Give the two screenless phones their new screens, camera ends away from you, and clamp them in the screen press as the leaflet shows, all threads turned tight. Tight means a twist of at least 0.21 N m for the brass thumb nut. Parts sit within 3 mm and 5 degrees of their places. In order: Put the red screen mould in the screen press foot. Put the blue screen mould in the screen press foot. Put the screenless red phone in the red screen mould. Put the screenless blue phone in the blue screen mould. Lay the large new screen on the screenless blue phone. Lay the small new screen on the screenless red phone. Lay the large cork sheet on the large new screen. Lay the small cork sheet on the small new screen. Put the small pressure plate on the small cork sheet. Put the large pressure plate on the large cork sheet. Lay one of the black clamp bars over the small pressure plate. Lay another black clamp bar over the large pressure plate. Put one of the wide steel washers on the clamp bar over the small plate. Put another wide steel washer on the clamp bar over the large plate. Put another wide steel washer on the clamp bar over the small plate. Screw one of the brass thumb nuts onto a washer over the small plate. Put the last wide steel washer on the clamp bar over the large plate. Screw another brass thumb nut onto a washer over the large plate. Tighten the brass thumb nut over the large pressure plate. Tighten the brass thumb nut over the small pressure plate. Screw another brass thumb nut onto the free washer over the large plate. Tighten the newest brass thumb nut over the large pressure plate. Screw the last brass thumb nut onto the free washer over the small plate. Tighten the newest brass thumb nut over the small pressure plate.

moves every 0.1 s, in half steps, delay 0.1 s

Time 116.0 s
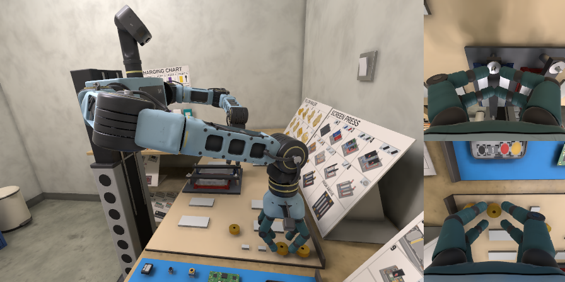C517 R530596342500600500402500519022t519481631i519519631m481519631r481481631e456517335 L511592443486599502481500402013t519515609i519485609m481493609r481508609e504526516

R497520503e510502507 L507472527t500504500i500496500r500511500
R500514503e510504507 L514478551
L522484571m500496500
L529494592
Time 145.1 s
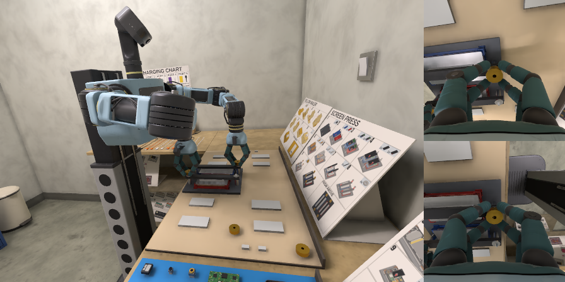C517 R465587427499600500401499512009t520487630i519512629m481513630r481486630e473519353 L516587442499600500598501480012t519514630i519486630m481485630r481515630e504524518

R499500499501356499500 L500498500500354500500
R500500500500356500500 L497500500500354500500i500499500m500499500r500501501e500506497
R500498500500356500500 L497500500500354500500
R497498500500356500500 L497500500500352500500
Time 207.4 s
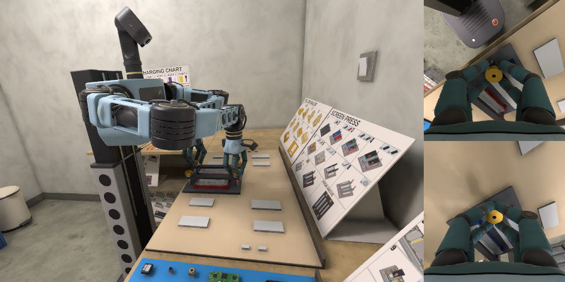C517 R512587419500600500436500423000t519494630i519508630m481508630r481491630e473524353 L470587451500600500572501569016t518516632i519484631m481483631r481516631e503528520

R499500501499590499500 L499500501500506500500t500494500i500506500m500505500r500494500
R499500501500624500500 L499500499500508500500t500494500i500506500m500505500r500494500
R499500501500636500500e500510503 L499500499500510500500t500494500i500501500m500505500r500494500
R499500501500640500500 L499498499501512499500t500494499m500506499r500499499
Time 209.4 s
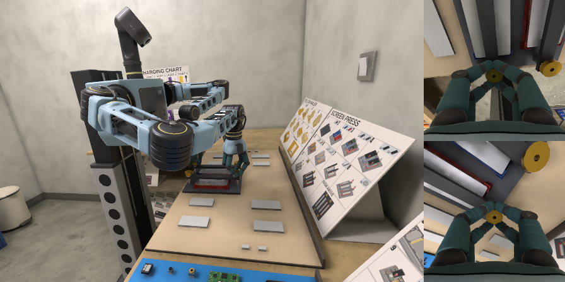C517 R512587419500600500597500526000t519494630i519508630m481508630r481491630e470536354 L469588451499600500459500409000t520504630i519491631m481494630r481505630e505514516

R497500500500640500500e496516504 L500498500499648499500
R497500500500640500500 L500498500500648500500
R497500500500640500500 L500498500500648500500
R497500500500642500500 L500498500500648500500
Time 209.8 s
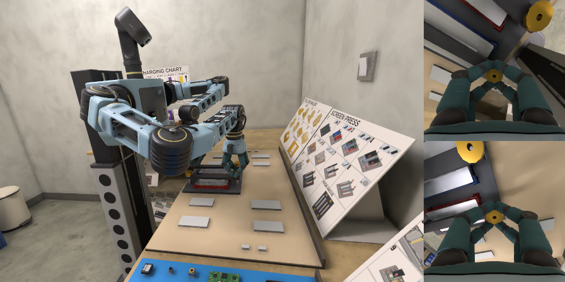C517 R512587419500600500578500437000t519494630i519508630m481508630r481492630e469540356 L470588451500600500401500484000t520504630i519491631m481495630r481505630e505509514

R497500500500642500500 L500498500500650500500
R497500500499640499500e494522508 L500498500500650500500
R497500500499632499500 L499498499500648500500
R497500500499594499500 L499498499500648500500e499476493
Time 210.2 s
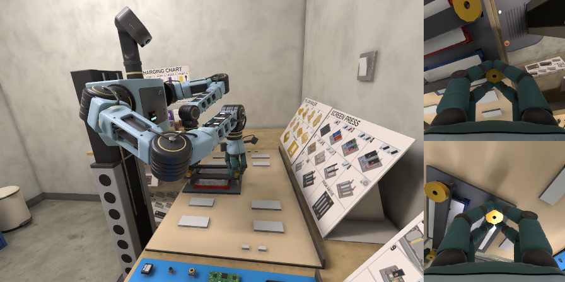C517 R512587419500600500516500401000t519494630i519508630m481508630r481491630e468543357 L470588451500600500419500558000t520504630i519491631m481495630r481505630e505507514

R497500500500550500500 L499498499500648500500
L499498499500648500500
L499498499500640500500
L499498501499600499500
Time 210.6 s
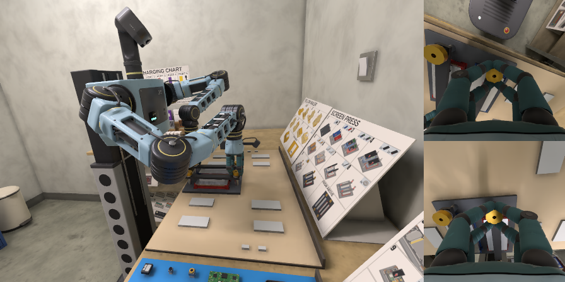C517 R512587419500600500474500403000t519494630i519508630m481508630r481491630e468545358 L470588451500600500504500600000t520504630i519491631m481495630r481505630e505503512

hold
hold
L497498500500504500500t499495498i500510496m500506497r500492496
hold
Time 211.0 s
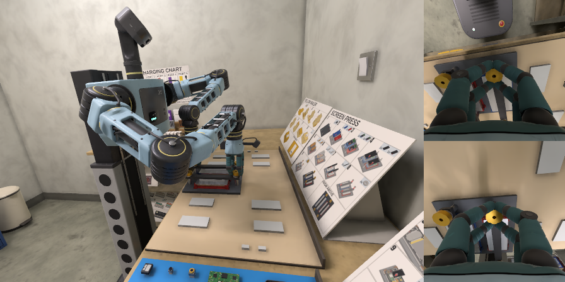C517 R512587419500600500475500403000t519494630i519508630m481508630r481491630e468545358 L470588451500600499536501593000t520504630i519491631m481495630r481505630e505503512

hold
R497500500500498500500 L497498500501496499500i500510496r500492497
R497500500500492500500t499502498i500494497m500494497r500507497 L497498500501490499500t499499499i500506497m500502499r500497498
R497500500500476500500t499495500i500503500m500502499r500498500 L497498500500474500500t499506500i500498499m500495500r500505500
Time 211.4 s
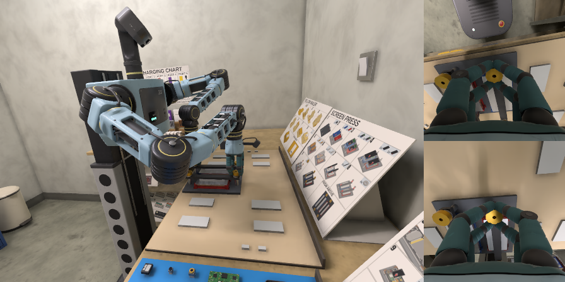C517 R512587419500600500475500403000t519494630i519508630m481508630r481491630e468545358 L470588451500600500536500593000t520505631i519491631m481494630r481505631e505503512

R497498500500454500500t499490501i500508501m500508501r500493501 L499498501500454500500t499511501i500493500m500490501r500510501
R499498501499418499500t499490501i500509501m500509501r500493501 L499498501500418500500t499511500i500492500m500490501r500511500
R499498501499386499500t500491501i500508501m500509501r500493501 L499498501500386500500t499510500i500493500m500490501r500511501e500510503
R499498501500364500500t500496501i500504501m500505501 L499498501500364500500t499505500i500497500m500495500
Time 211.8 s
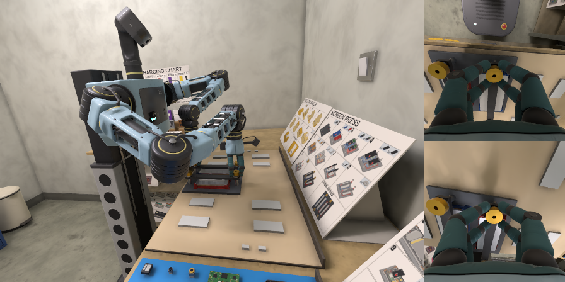C517 R512587419501600499517499401017t518483631i519516631m481516631r481484631e468543357 L470587451500600500494500600017t519517631i519484631m481484631r481515631e505504512

R497498500501356501500t500499500i500501500m500501500r500499500e509470489 L499500499500358500500t499500500m500499500r500502500
R499500499501354501500t500501500 L497500500500356500500t500498500i500501500r500499500
R500498500501356499500 L499500501500354500500
R499498501501356499500t500501500 L499498501499354499500
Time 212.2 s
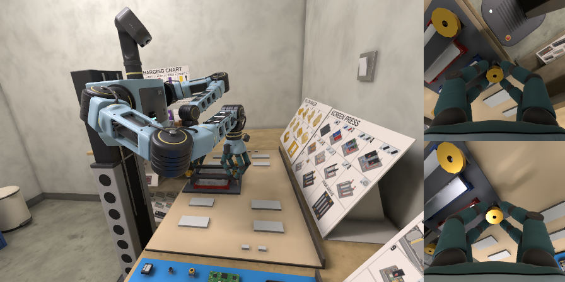C517 R512587419500600500580500440019t519482631i519517631m481517631r481483631e469540356 L470587451500600500428500569018t518517631i519483631m481483631r481517631e505506513

R499498501500354500500 L499498501499354499500e500516508
R497498500500354500500 L497500500500354500500
R499500499500354500500e507474496 L497500500500354500500
R499498499500356500500 L499500499500354500500
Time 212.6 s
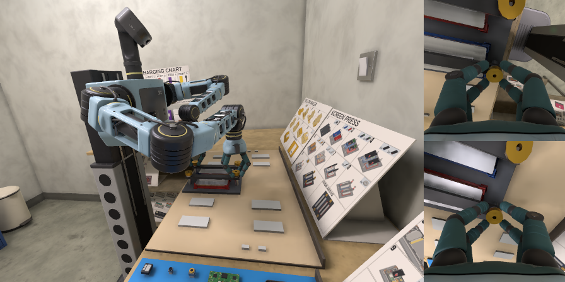C517 R512587419500600500598500522018t519483631i519517631m481517631r481483631e470536355 L470587451500600500401500489017t519516631i519484631m481483631r481517631e505509514

R499500501500354500500 L497500500500354500500
R499500501500354500500 L499500501500354500500
R499498501500354500500 L499500501500354500500e500516506
R497498500500356500500 L499500501500354500500
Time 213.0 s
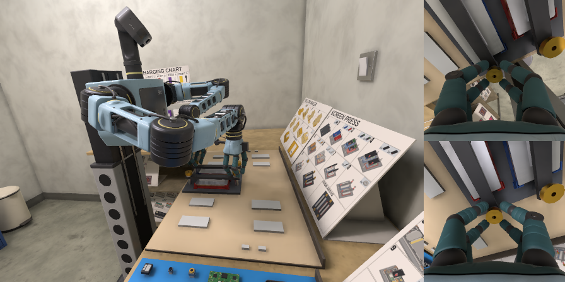C517 R512587419500600501537499593018t519483631i519517631m481517631r481483631e471532354 L470587451499600500453500412017t519516631i519484631m481483631r481517631e505514516

R497498500500356500500 L497500500500354500500
R497498500500354500500e506480500 L497498500500354500500
R499500501500354500500 L497498500500354500500
R500498500499354499500 L499500501501354499500
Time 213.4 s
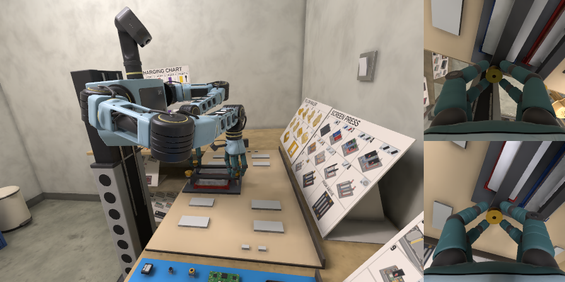C517 R512587419499600500463499593018t519483631i519517631m481517631r481483631e472530354 L470587451499600500527500404017t519516631i519484631m481483631r481517631e505516517

R499500501500354500500 L499500501500356500500
R499498501500354500500 L500500500500356500500
R497500500500356500500 L497500500500354500500e496524504
R497498500499356499500 L497500500500354500500
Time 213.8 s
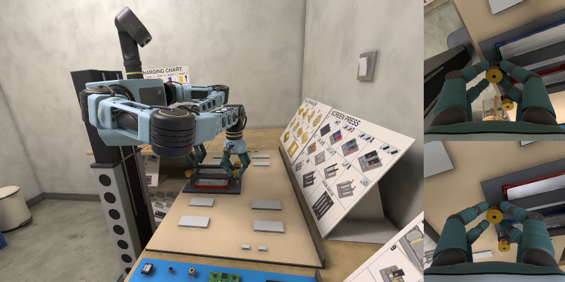C517 R512587419499600500402499521018t519483631i519517631m481517631r481483631e472527354 L470587451500600500595500468017t519516631i519484631m481483631r481517631e504522519

R497498500499354499500e504484501 L497500500500354500500
R497498500500354500500 L497500500500354500500
R499500501500362500500 L500500500500362500500
R499500501500404500500 L500500500500402500500
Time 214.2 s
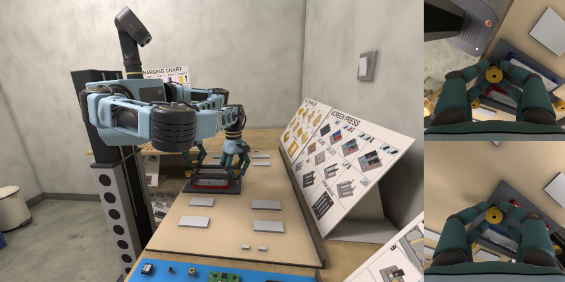C517 R512587419500600499420499440018t519483631i519517631m481517631r481483631e473525354 L470587451500600500586500551017t519516631i519484631m481483631r481517631e503527519

R499498499500450500500
R499498499500484500500 L497498500500484500500
L497498500
hold
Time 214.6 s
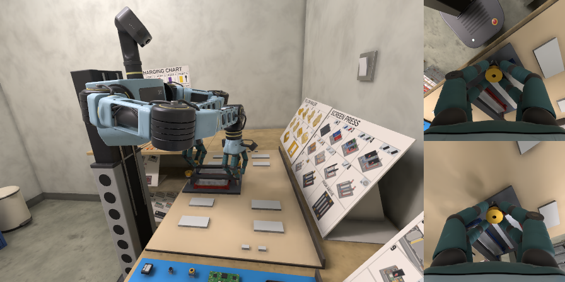C517 R512587419500600499435499424018t519483631i519517631m481517631r481483631e473525354 L470587451500600500572500569017t519516631i519484631m481483631r481517631e503528520

Rt500505500i500495500m500495500r500505500 Lt500496500i500505500m500505500r500495500
R497500500500504500500 L499500501500504500500
R497500500500506500500t500505500m500495500r500505500 L499500501500506500500t500496500i500505500m500505500r500495500
R497498500501508499500t500505500i500495500m500495500r500505500 L497500500500508500500t500496500i500505500m500505500r500495500
R499498501501510499500t500505500i500495500m500495500r500505500 L497500500500510500500t500496500i500499500m500505500r500495500
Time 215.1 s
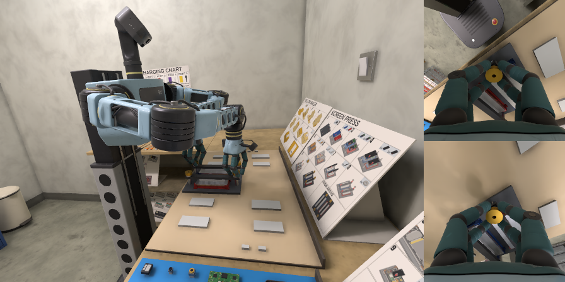C517 R512587419500600499434500425009t519487631i519513631m481513631r481487631e473525354 L470587451500600500573500568010t519513631i519487631m481487631r481512631e503528520

R500498500500512500500t500505500m500495500r500505500 L497500500500512500500t500498500i500499500m500499500r500499500
R499500499500522500500t500506500i500501500m500495500r500500499 L499500501500522500500t500498499i500506498m500505498r500495498e503488500
R497500500500560500500m500494499r500499499e501498501 L499500501500560500500t500495497i500513495m500509495r500491495
R497500500500602500500t500503498i500495498m500495498r500506498 L499500501500602500500r500491496
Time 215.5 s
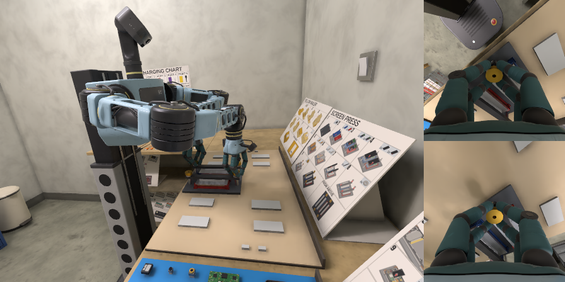C517 R512587419500600500428500430003t519491632i519510632m481510632r481490632e473525353 L470587451500600500578500562007t519511631i519487631m481489631r481510631e503528520

R497500500500632500500t500506496i500489496m500490495r500512496 L499498499500632500500i500509496m500509496
R499500501500644500500t500509495i500485494m500486493r500516494 L500498500500644500500t500496498i500509496r500492496
R499500501500648500500 L499498501500648500500i500510496m500509496r500491496
R499498499500648500500 L499498501499650499500t499495498i500511495m500510496r500490495e504468496
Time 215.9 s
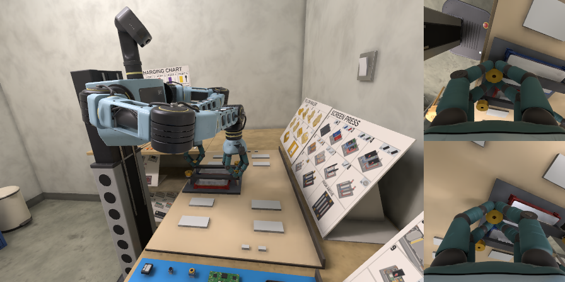C517 R512587419500600500400500490000t519493631i519508631m481508631r481492631e473526353 L470588451499600500600501499001t519508629i519491630m481492630r481508630e504524519

R499498499500648500500 L499498501499650499500
R500498500499648501500e500508503 L500498500499648499500
R500498500499648501500 L500498500501648499500
R499498499500648500500 L500498500501648499500
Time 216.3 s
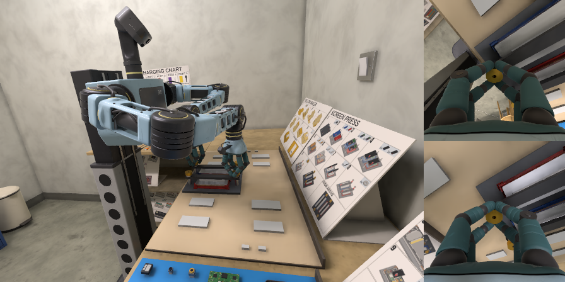C517 R512587419500600500429500571000t520495630i519507630m481508631r481493631e472529354 L470588451499600500563500422000t519508629i519492630m481492630r481508630e505519518

R499498499500648500500 L500498500500648500500m500509496
R499498499500650500500 L500498500500648500500e503474494
R497498500500650500500 L500498500500648500500
R497498500500648500500 L500498500500650500500
